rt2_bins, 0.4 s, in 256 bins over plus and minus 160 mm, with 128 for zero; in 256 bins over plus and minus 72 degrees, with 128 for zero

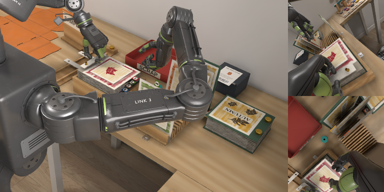R 502 -126 975, -8 87 -49, 8 -49 -87, 25, tips 15 27 125, 24 67 126, 7 67 125, -10 40 66, -22 39 60. L 465 76 885, 1 0 -100, 1 100 0, 9, tips 17 -30 107, 18 -62 109, 6 -45 62, -10 -42 56, -22 -42 51. Base. Camera -381 -715 1632, 66 43 -62, 59 -80 7

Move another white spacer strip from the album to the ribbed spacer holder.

0 128 130 99 131 131 124 188 128 128 128 128 128 128 128 128 128 128 128 128 128 128 128 128 128 128 128 128 128 255 128 128 128 128 128 128 128 128 128 128 128 128 128 128 128 128 128 128
